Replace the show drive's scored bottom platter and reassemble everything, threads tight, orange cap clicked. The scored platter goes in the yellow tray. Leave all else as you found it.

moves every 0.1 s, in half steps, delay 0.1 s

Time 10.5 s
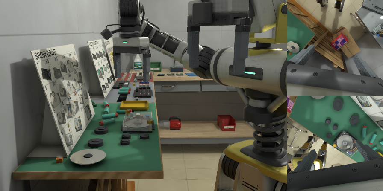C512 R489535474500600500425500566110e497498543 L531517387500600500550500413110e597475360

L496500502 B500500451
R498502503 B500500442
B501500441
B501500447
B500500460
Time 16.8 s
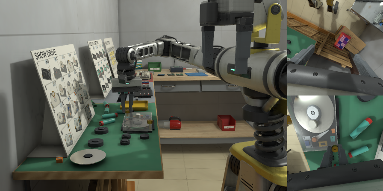C512 R482574517500600500403500475016e524515575 L536517388500600500526500404110e591485348

R500500500498384499500e500500500
R500500500500384500500
R500500500500382500500
R500500500500382500500
R500500500500384500500e502498501
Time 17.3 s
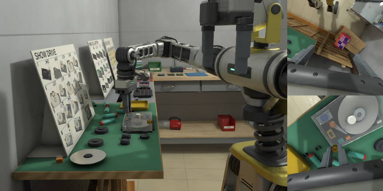C512 R482574517500600500479500402016e524516575 L536517388500600500526500404110e591485348

R500500500500384500500
R500500500500392500500
R500500500500432500500
hold
hold
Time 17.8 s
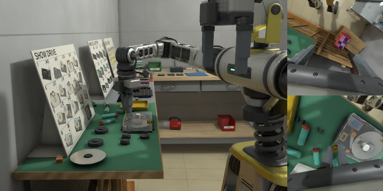C512 R482574516500600500568500427016e524517575 L536517388500600500526500404110e591485348

hold
R500500500500550500511
R500500500500598500500e502496501
R500500500500614500500
R500500500500616500500
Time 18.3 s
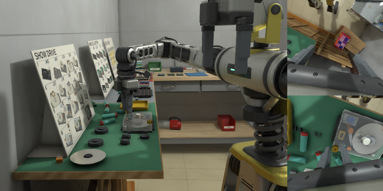C512 R482574517500600500538500408027e524517575 L536517388500600500526500404110e591485348

R500500500500616500500e500492497
R500500500500616500500
R498500499500616500500
R500500500500616500500
R500500500500616500500e502496501
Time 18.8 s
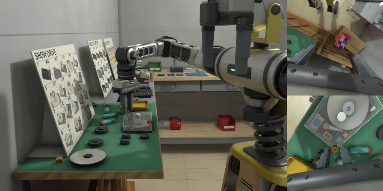C512 R482574516500600500434500425027e524516575 L536517388500600500526500404110e591485348

R500500500500616500500
R500500500500616500500
R500500500500616500500
R500500500500616500500e500494497
R500500500500616500500
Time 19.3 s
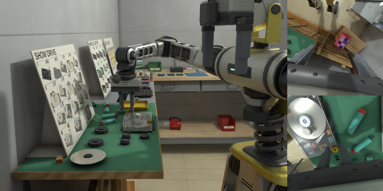C512 R482574516500600500403500525027e524516575 L536517388500600500526500404110e591485348

R500500500500616500500
R500500500500616500500
R500500500501616498500e498490496
R500500500501616498500
R500500500502616501500
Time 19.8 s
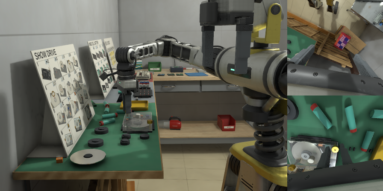C512 R482574516500600500480500598027e524514575 L536517388500600500526500404110e591485348

R500500500502616501500
R500500500500616500500e502496501
R500500500500616500500
R500500500500616500500
R500500500500616500500e501492498
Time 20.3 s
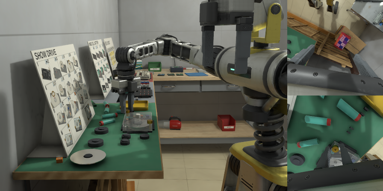C512 R482574516500600500579500562027e524514575 L536517388500600500526500403110e591485348

R500500500500616500500
R500500500500600500482
R500500500500518500500
R500500500500430500500
R500500500500390500500
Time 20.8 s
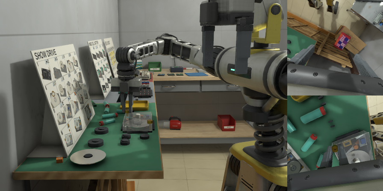C512 R482574516500600500599500488016e524513575 L536517388500600500526500404110e591485348

R499500502500384500500e502498501
R499500502500384500500
R499500502500382500500
R499500502500382500500
R497500500500384500500e498500499
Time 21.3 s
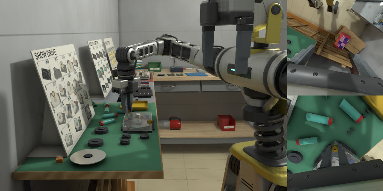C512 R482574516500600500557500582016e524514575 L536517388500600500526500404110e591485348

R497500500500384500500
R498500499499384502500
R498500499499384502500e502500501
R498500499500384500500
R498500499500382500500
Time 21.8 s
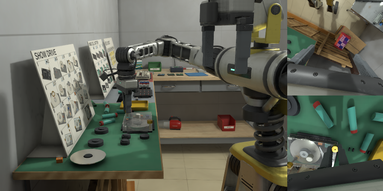C512 R482574517500600500452500588016e524515575 L536517388500600500526500404110e591485348

R498500499499382502500
R498500499497384500500e502500501
R498500499498384499500
R498500499500384500500
R498500499500384500500
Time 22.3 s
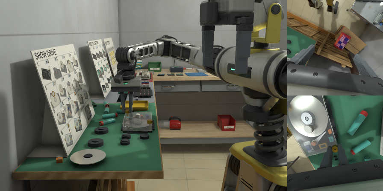C512 R482574517500600500400500495016e524515575 L536517388500600500526500404110e591485348

R498500499500382500500e500498500
R500500500500382500500
R501500498500384500500
R501500498500384500500
R500500500498382499500e502498501
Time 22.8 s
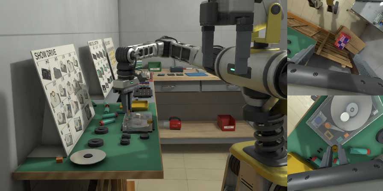C512 R482574517500600500460500408016e524516575 L536517388500600500526500404110e591485348

R500500500498382499500
R500500500500384500500
R500500500500392500500
R500500500500434500500
R500500500500478500500
